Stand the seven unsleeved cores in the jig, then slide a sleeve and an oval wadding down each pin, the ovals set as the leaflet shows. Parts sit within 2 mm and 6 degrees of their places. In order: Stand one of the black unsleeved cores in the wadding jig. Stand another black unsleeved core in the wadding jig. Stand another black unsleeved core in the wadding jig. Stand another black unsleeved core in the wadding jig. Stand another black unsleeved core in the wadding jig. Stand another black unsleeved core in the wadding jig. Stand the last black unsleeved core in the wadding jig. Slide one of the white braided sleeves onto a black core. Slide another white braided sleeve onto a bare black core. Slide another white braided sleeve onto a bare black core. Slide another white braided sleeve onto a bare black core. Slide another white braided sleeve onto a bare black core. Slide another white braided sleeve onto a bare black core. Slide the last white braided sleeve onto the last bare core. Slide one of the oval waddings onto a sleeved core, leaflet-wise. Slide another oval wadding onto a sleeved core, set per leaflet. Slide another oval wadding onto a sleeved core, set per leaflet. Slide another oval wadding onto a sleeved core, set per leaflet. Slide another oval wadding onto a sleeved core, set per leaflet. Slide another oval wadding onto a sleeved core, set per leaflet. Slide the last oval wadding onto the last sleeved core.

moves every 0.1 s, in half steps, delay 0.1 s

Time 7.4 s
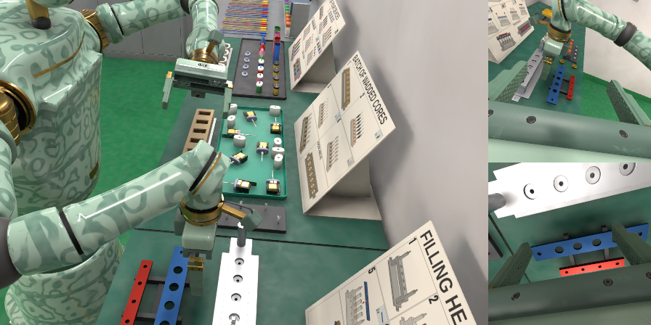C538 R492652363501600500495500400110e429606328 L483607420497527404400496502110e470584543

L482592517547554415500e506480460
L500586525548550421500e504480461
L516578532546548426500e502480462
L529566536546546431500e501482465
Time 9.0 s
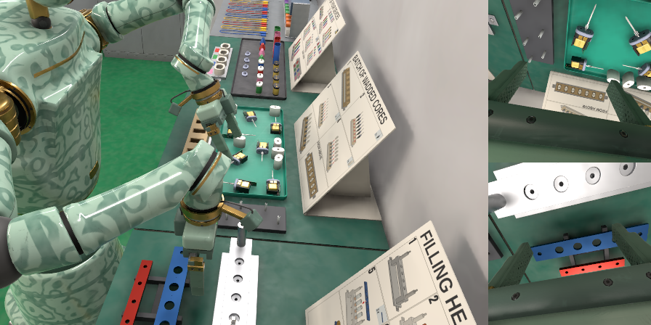C538 R492652363501600500495500400110e429606328 L505641442547587486516508598110e471573519

R500500500 L510494506507504492500e499498494
L505494502504502495500e499498498
hold
hold
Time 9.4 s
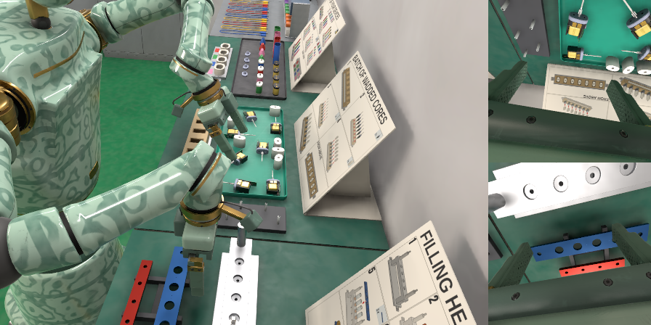C538 R492652363500600500495500400110e429606328 L508640443552585490519500598110e470573517

hold
hold
L498500501
hold
L497498502
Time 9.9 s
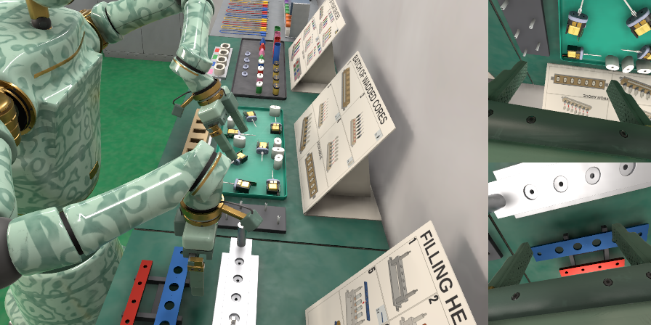C538 R492652363501600500495500400110e429606328 L508639443552585490519500598110e470573517

hold
hold
L498510501500500500460
L498524501500500500460
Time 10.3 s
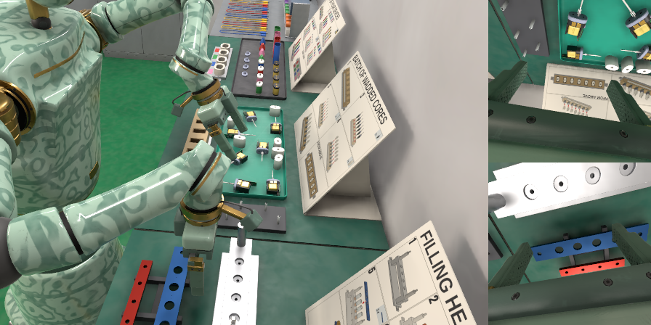C538 R492652363501600500495500400110e429606328 L508639443552585490518500598110e470572517

L500546500499500498460
L499564498
L497574499
L498572501500500500460
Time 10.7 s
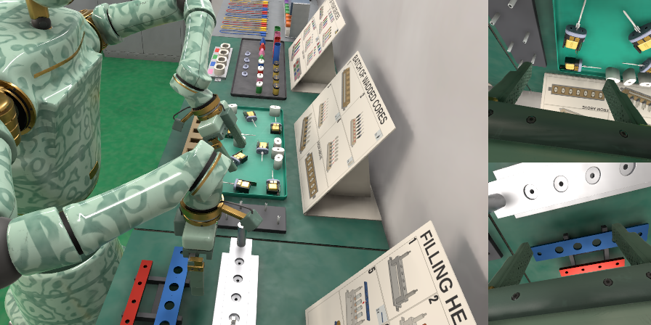C538 R492652363501600500495500400110e429606328 L508651443552585490518500598083e472578516

L498554501498500501476
L498532501
L500512500
hold
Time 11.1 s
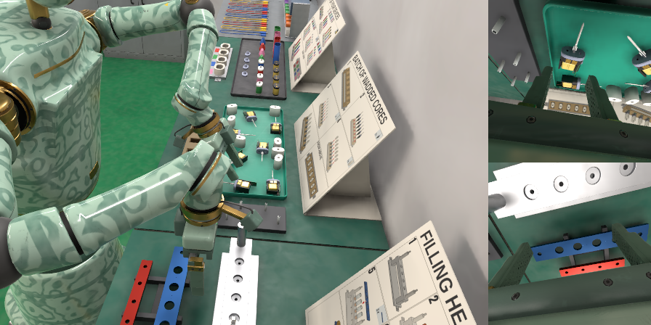C538 R492652363501600500495500400110e429606328 L508662444552585490518500598046e474585514

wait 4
L500498500
hold
hold
hold
L502504499502502499500
L504512500503504501500
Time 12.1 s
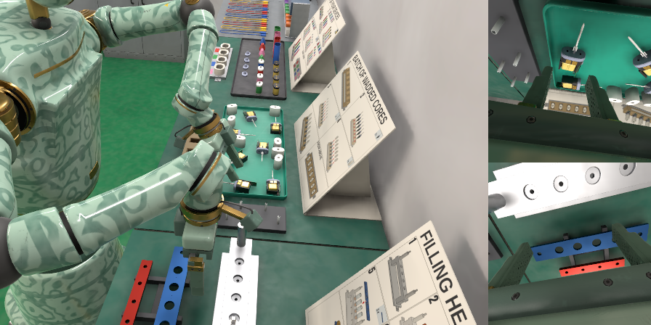C538 R492652363501600500495500400110e429606328 L508662443552585490519500598046e474585514

L504524500
L502530499502502499500
L500526500
L500516500
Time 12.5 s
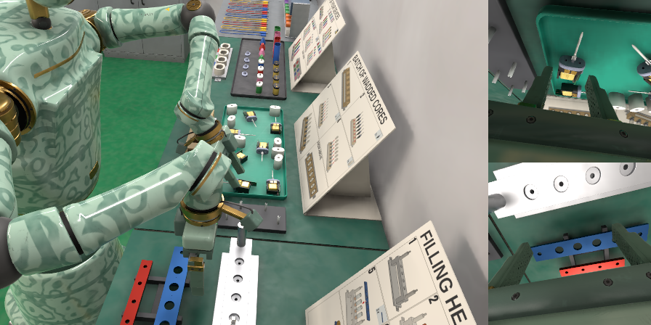C538 R492652363501600500495500400110e429606328 L509667443552585490521498598046e475588513

L500508500
L498502501498498501484
L498500501498496501500
hold
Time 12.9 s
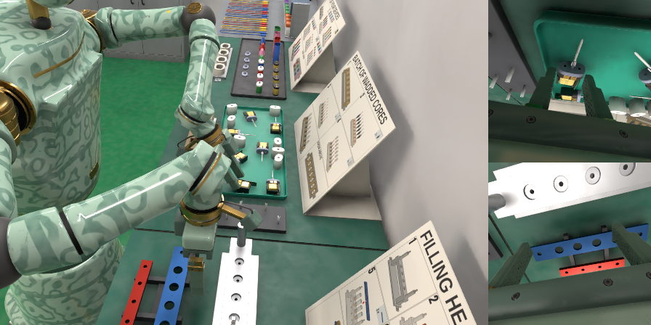C538 R492652363501600500495500400110e429606328 L509669443552585490520499598034e475590513

L498500501500498500494
hold
hold
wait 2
L500486500
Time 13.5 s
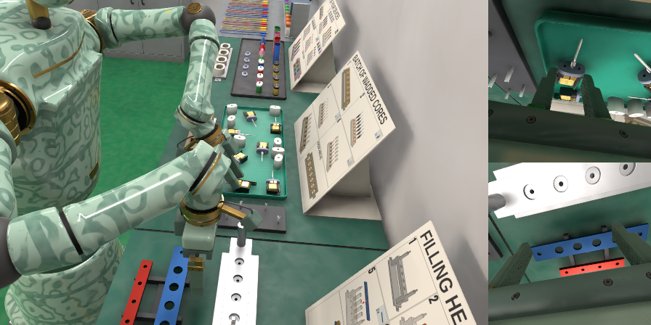C538 R492652363501600500495500400110e429606328 L509669443552585491518499598034e475590512

L498470501498500501500
L494450501496496505500
L489440501491490509500
L481452503486482519500
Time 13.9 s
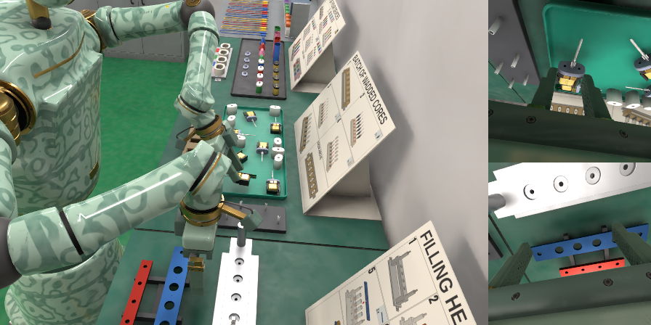C538 R492652363501600500495500400110e429606328 L508661443550586490516502599034e475586514

L475468505481476527500
L471484505476470531500
L468492504474466535500
L467494502472466536500
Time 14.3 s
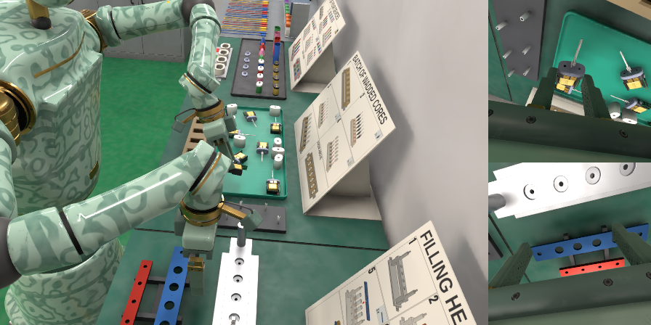C538 R492652363501600500495500400110e429606328 L503655444534593484494519598034e475585521

L467494502472466536500
L465492503474466535500
L467492502472466536500
L467492502472468536500
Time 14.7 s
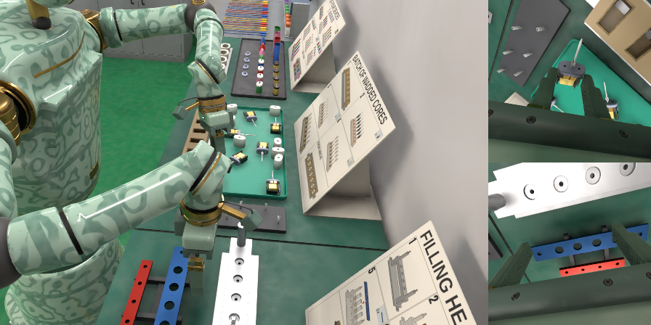C538 R492652363501600500495500400110e429606328 L495654444515594470462533586034e475592530

L467490502472468536500
L469490501472466536500
L469490501472466536500
L469488501472466536500
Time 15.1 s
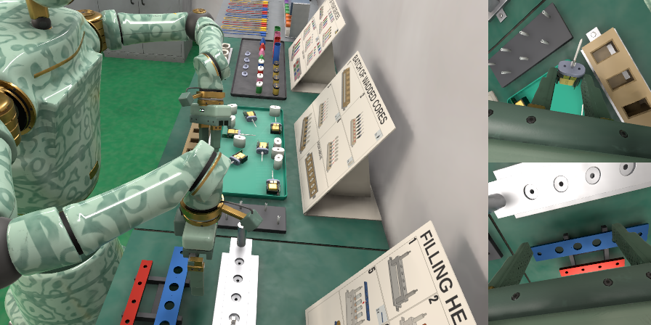C538 R492652363501600500495500400110e429606328 L488652445500588452433535565034e473602540

L470488500474466535500
L470488500473468533500
L471488502471468534500
L473486501472466536500
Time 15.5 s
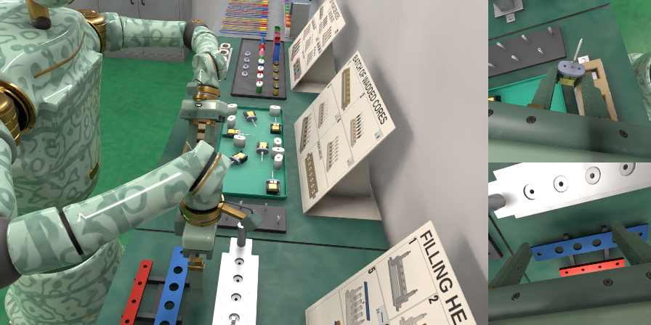C538 R492652363501600500495500400110e429606328 L482650445493575434411526538034e469613550

L473486501472466536500
L476490502475470532500
L480494502477474529500
L487504501484482520500
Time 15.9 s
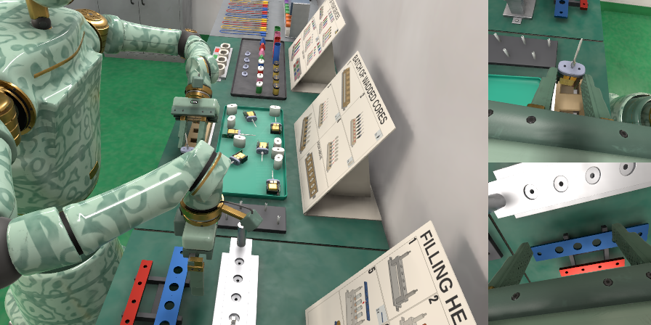C538 R492652363501600500495500400110e429606328 L477648445494558419401507512034e462623558

L491512500491490509500
L496510500
hold
hold
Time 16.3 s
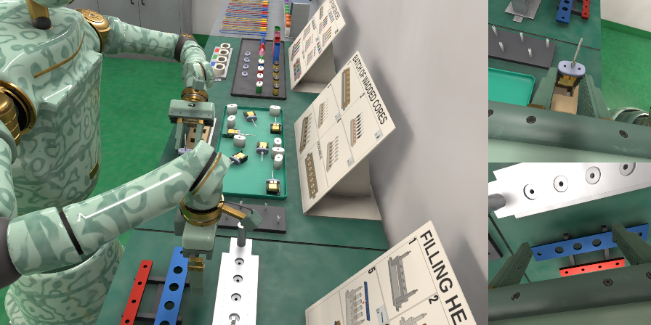C538 R492652363501600500495500400110e429606328 L475649445496553415400500505034e459628561

hold
L498510501
L498520501501500497500
L499530503500500496500
L499536503500500496500
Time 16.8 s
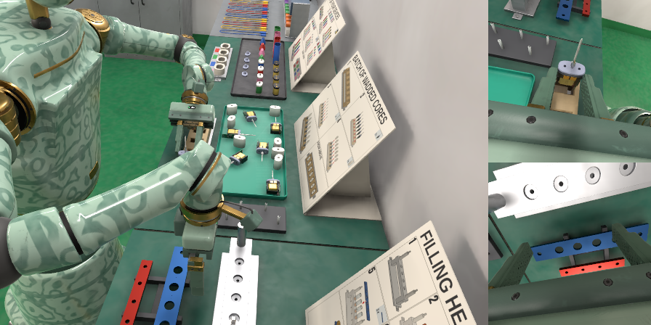C538 R492652363501600500495500400110e429606328 L475652445496553416400501505034e458629561

L498534501
L498530501
L500524500
L500520500
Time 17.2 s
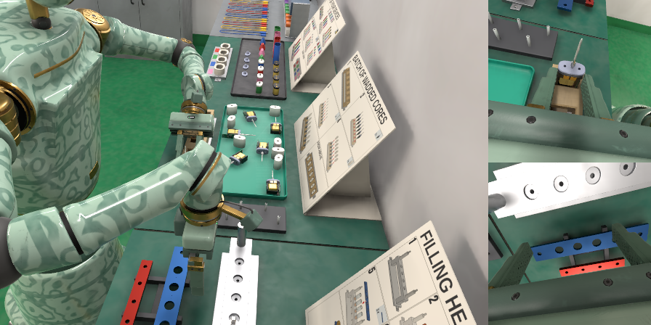C538 R492652363501600500495500400110e429606328 L475659446497553415400503505034e456633561

L498510501
hold
hold
L498498501500500500512
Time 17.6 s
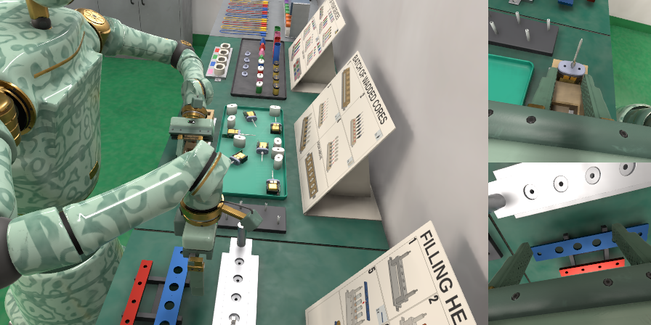C538 R492652363501600500495500400110e429606328 L475662446497554416400503505034e456634561

L499498503
hold
L500496504
L500488512
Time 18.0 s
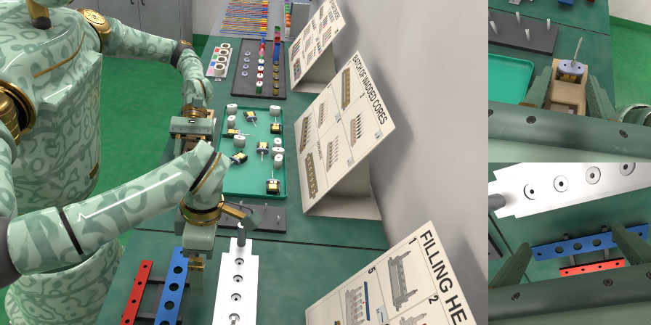C538 R492652363501600500495500400110e429606328 L475662446497553416400503505046e456634561

L502478520502498499500
L509474525505490504500
L517474523509478509500
L526484513515466515500
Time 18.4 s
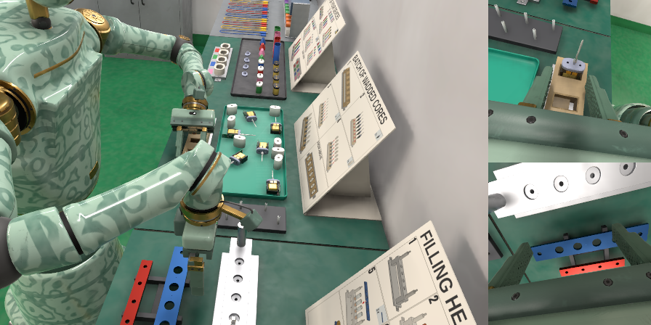C538 R492652363501600500495500400110e429606328 L477657451501556417400501499046e455631564

L534494504519456517500
L538502499520450519500
L539502501521448521500
L538502502523446521500
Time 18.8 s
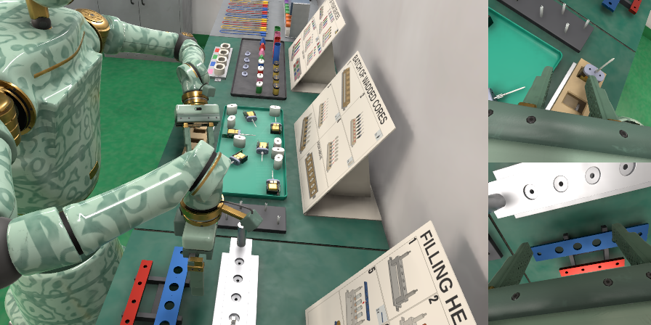C538 R492652363501600500495500400110e429606328 L484657452518568429407490466046e458628562

L538502502523446521500
L538502502522446520500
L534500504522448520500
L531500503523448521500
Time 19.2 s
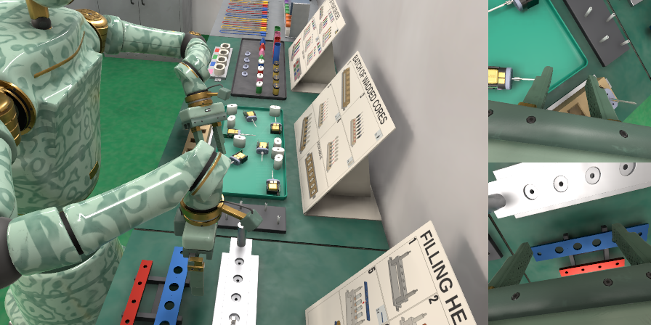C538 R492652363501600500495500400110e429606328 L493657452531582451430485430046e466623551

L531500503523448521500
L531500503522448520500
L530500504521448521500
L529500502517448523500
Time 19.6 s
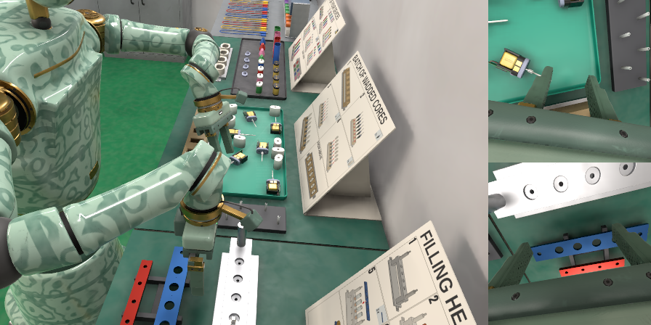C538 R492652363501600500495500400110e429606328 L500657453531593478465490407046e473615538

L528498501513448523500
L529496498506446524500
L529496495497446524500
L528496493488448523500
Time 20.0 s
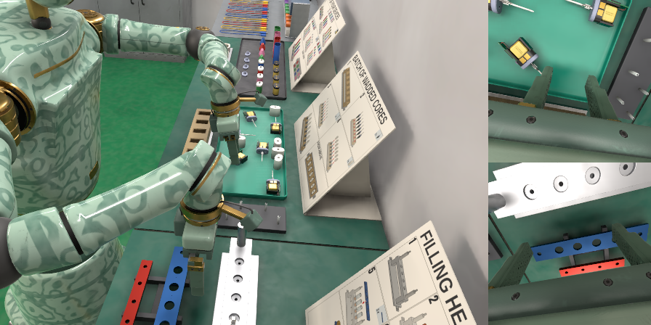C538 R492652363501600500495500400110e429606328 L507657453518598495507494400046e476610525

L528498493482448521500
L527496492480448522500
L529496491479448521500
L531494490479448521500
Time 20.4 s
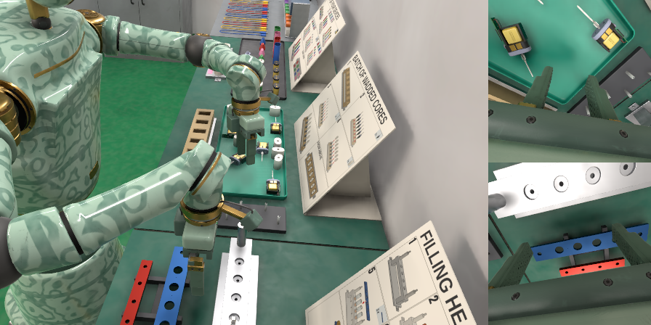C538 R492652363501600500495500400110e429606328 L513656451504599487547486413046e476613521

L528494489479450521500
L531494490479448521500
L531496490479448521500
L531494490479448521500
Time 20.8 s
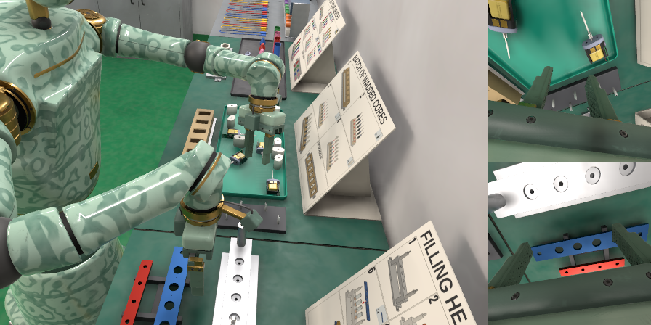C538 R492652363501600500495500400110e429606328 L520656449497596471579485440046e475617519

L533494489479448521500
L533492489478448519500e493524488
L531496490478450519500e494526490
L527510492482458517500e492526490
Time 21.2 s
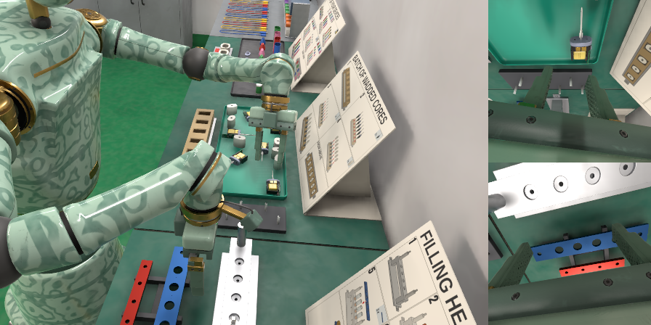C538 R492652363501600500495500400110e429606328 L527654447496589455597493478046e474621516

L524524494487468514500e492526490
L513528495492480507500
L503528498497490502500
L501516502
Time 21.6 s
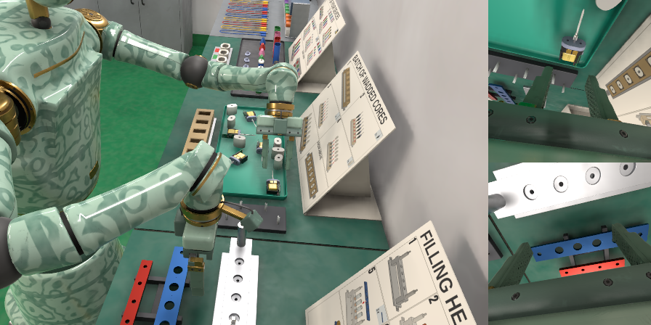C538 R492652363501600500495500400110e429606328 L531660445499585447600500499046e473627514

hold
hold
hold
L497508502500502500500
L497518502502504499500
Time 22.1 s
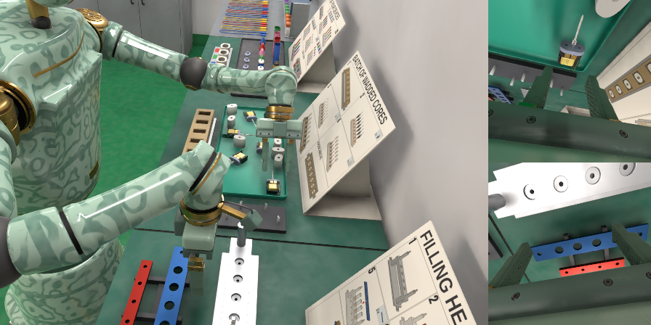C538 R492652363501600500495500400110e429606328 L531662446500585447600500499046e472628514

L497528502501504497500
L496532500
L496530500502502499500
L498520501
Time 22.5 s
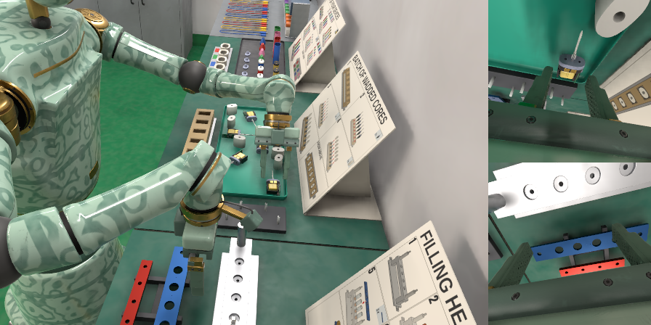C538 R492652363501600500495500400110e429606328 L530668446499585448600499497046e471631515

L500510500500498500500
L500502500498498501484
L498498501499498503500
L498498501501496502500
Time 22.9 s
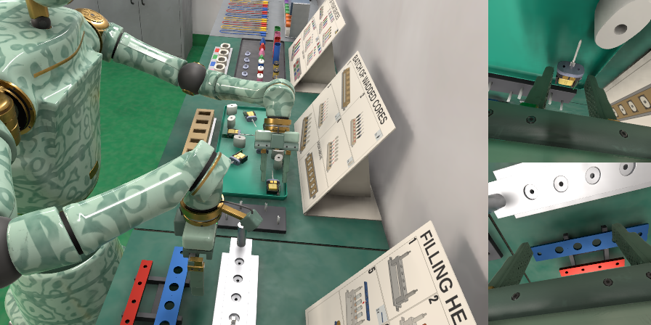C538 R492652363501600500495500400110e429606328 L530670446499585448600499497034e471632514

hold
L498500501500500500500
L498500501500500500494
hold
